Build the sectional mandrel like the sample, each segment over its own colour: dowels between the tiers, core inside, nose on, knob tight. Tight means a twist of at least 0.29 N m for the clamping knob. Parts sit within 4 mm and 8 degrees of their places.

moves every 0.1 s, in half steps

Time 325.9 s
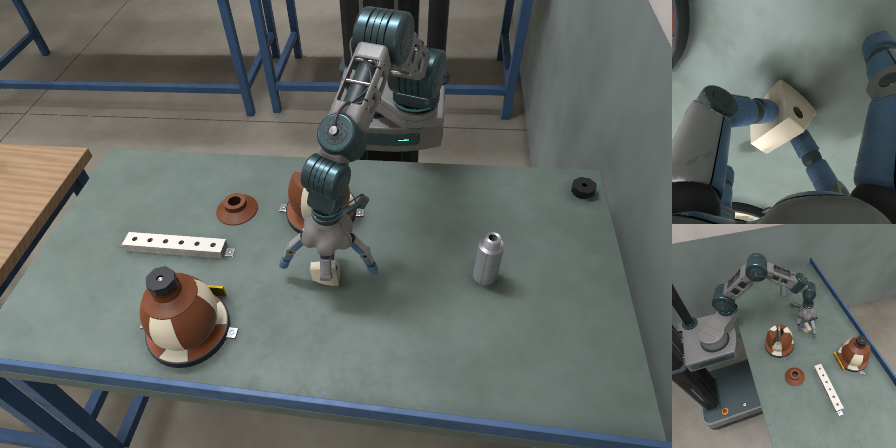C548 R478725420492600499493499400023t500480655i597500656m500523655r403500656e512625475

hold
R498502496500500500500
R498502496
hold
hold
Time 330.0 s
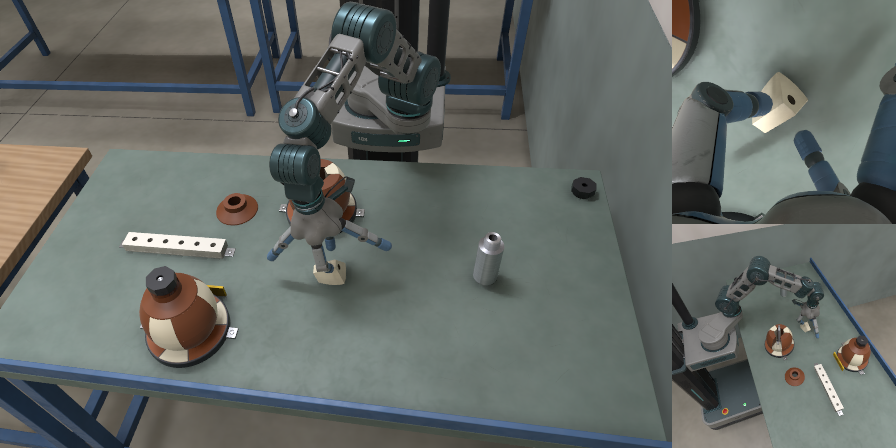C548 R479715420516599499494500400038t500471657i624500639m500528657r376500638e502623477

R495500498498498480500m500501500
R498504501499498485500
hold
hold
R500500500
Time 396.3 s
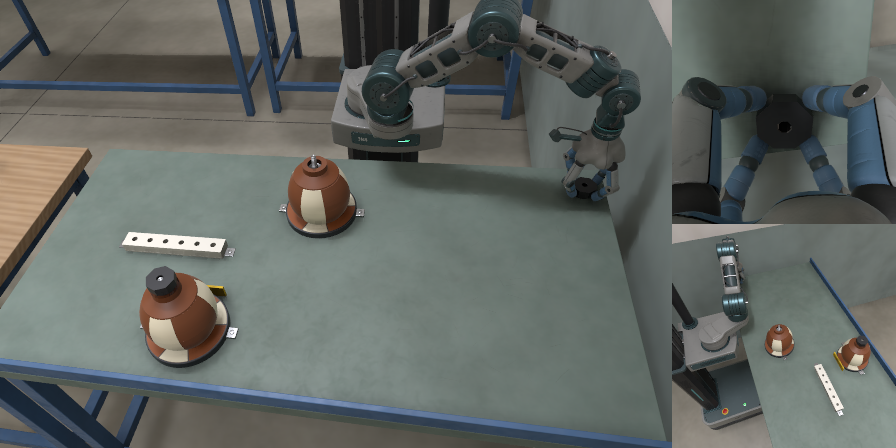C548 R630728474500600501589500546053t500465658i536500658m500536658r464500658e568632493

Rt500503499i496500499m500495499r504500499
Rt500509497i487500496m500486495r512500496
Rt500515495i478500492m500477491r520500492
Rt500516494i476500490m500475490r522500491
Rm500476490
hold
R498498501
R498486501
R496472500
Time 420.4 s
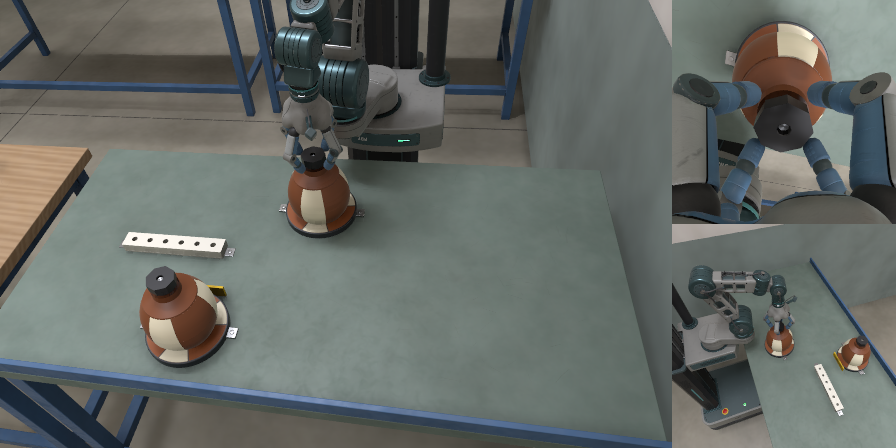C548 R471689470498600500414499552065t500458658i542500657m500542657r458500657e496609537

R502500499502388499500
R502500499499388498500e460498515
R500500500499388498500
R498500501500388500500
R500500500500388500500
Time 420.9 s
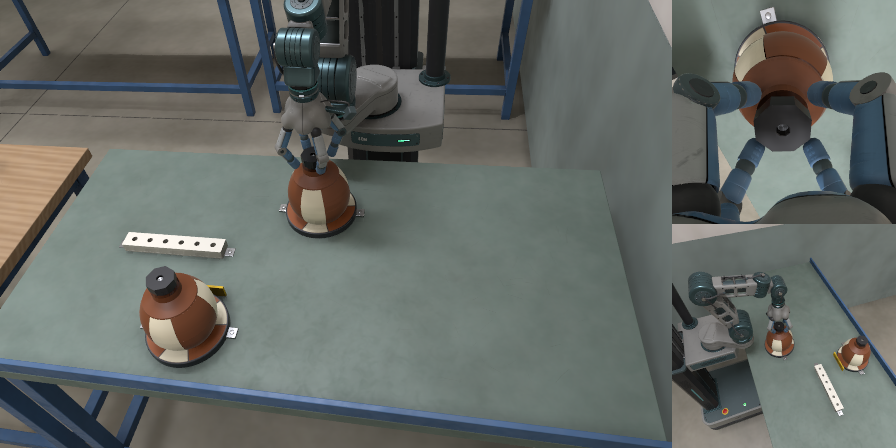C548 R472689470499600499412499452065t500458658i542500657m500542657r458500657e487609539

R500500500500388500500
R500498500500388500500
R500500500500388500500
R500500500500388500500
R500500500500388500500
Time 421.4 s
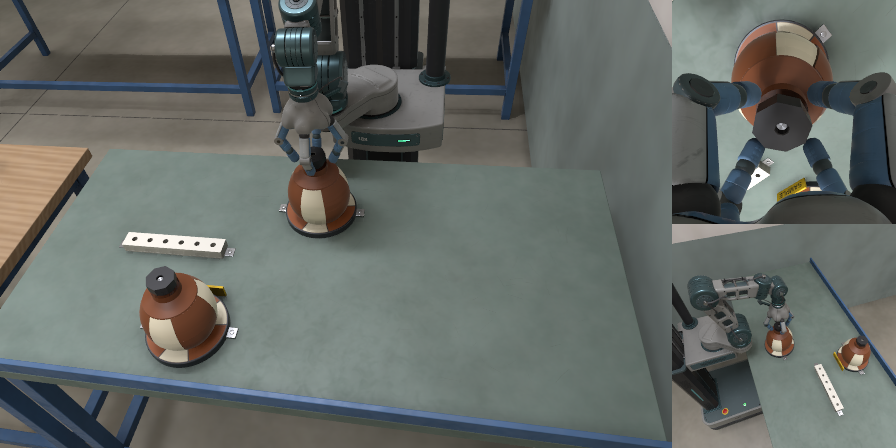C548 R472689470500600499498499400065t500458658i542500657m500542657r458500657e479608541

R500500500500388500500
R500500500500388500500
R500500500500388500500
R500500500500388500500
R500500500500388500500
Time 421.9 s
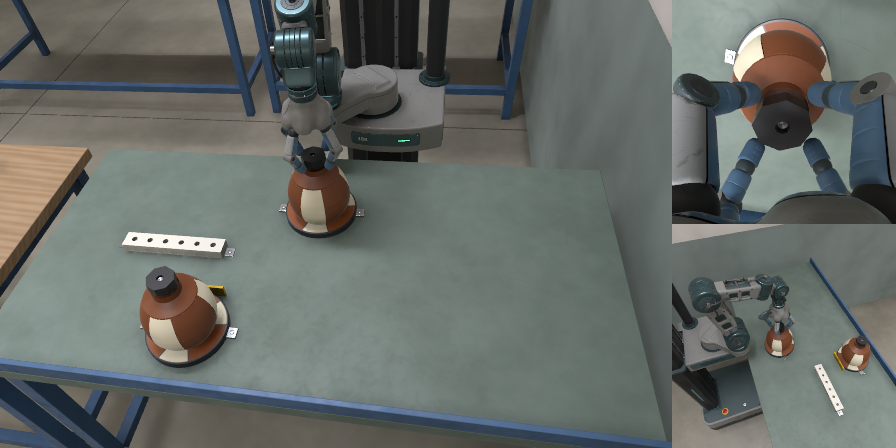C548 R472689470501600500585499448065t500458658i542500657m500542657r458500657e475606540

R500500500500388500500
R500500500500388500500
R502500499500390500500t500506500i496500500m500495500r504500500
R502500499498396501500
R500500500498408501500t500506500i496500500m500495500r504500500
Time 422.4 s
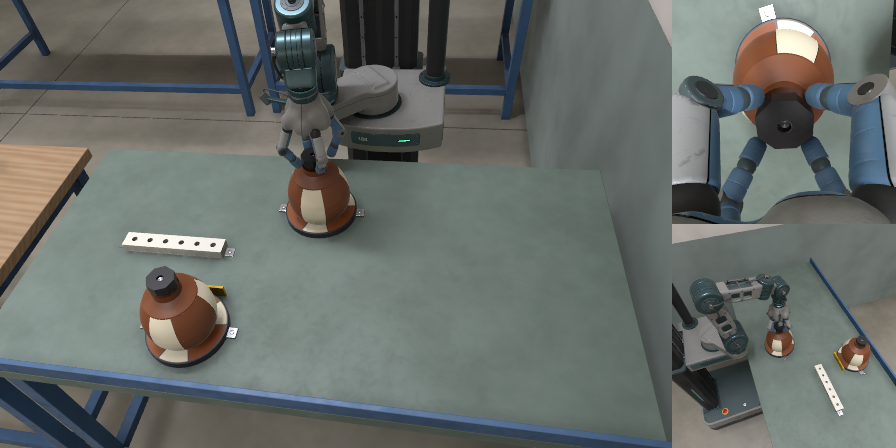C548 R472689470501600501590499544057t500463658i539500657m500538657r461500657e472605539

R500498500500444500500t500501499i496500500m500495500r504500500
R500498500500480500500i496500500m500495500r504500500
R500500500t500499500i496500500m500495500r504500500
Ri501500500m500495500r504500500
Rm500501500r504500500
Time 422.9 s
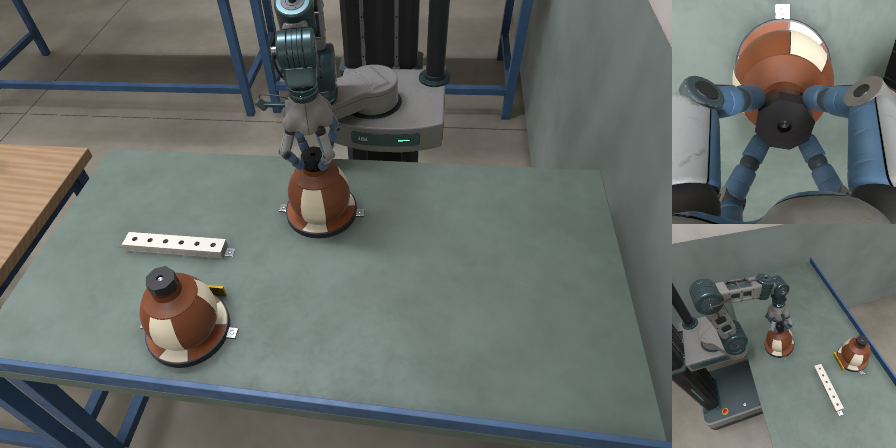C548 R472689470500600501581499558052t500463658i537500657m500534658r466500657e471605539

R499500498500506500500m500501500r504500501
R499500498500534500500r504500501
R499500498500564500500t500503499i495500499m500494498r503500499
R500502500500588500500t500509497i486500496m500484495r512500495
R500502500500600500500t500514495i478500493m500476491r520500491
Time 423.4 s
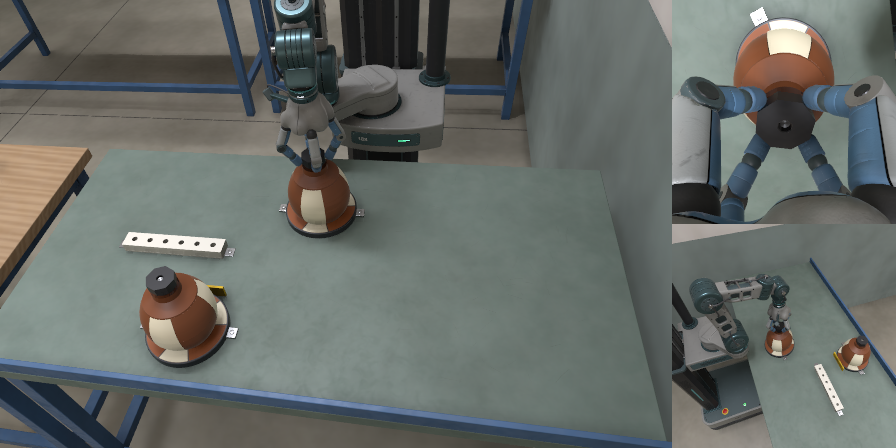C548 R472689470501600500599499511049t500465657i537500657m500533657r469500657e472606539

R500500500500606500500t500515495i477500491m500476490r522500490e504502500
R500500500500606500500t500514495
R500500500500606500500
R500500500502606499500
R502500499502606499500
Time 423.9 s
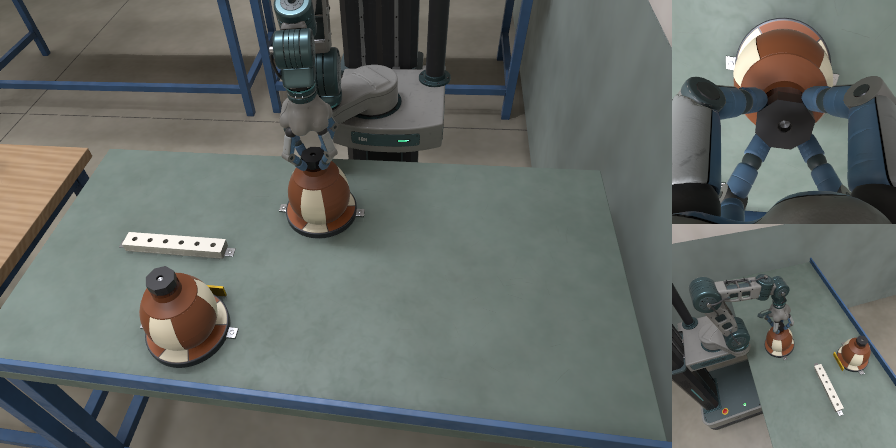C548 R471689469501600500564499423048t500466657i536500657m500532657r469500657e475606540

R502500499500604500500
R502500499500604500500
R502500499500606500500
R504500498500606500500
R504500498500606500500
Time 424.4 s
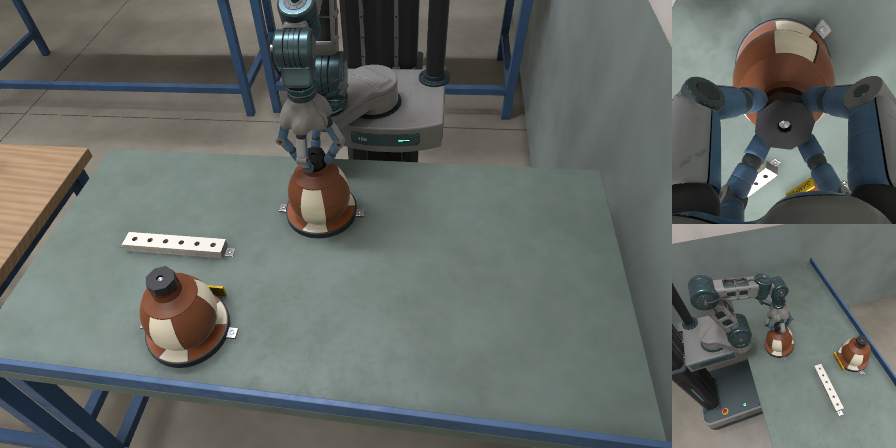C548 R471689470500600499472499404048t500466657i536500657m500532657r469500657e480608540

R504500498500604500500e518504499
R504500498500604500500
R504500495500606500500
R504500495500606500500
R504500495498604501500
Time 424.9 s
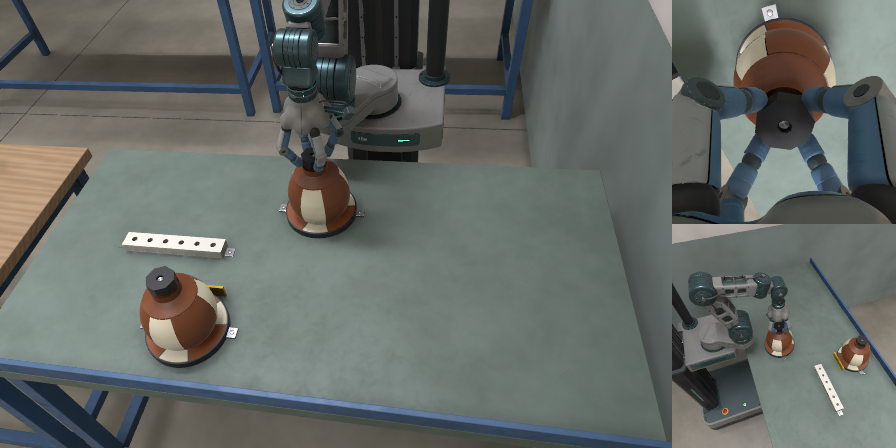C548 R471689470499600500405499470048t500466657i536500657m500532657r469500657e486609539

R504500495498604501500
R503500494498606501500e529502491
R503500494500606500500
R502500495497604499500
R502500495498604501500
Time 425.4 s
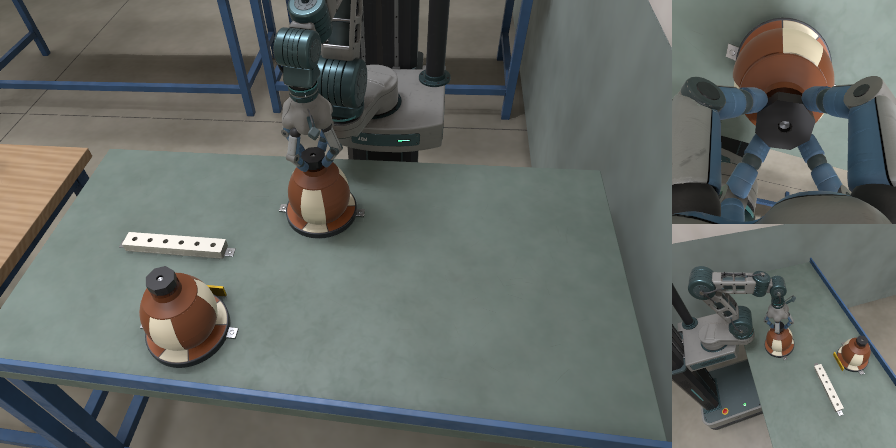C548 R472689471499600500422499562047t500466656i536500657m500532657r469500657e495610537

R501498493498606501500
R501500493500606500500e531498481
R499500494498606501500
R499498494498602501500t500510497i484500495m499482493r516500494
R499498494498584501500t500503499i494500498m500494498r505500498
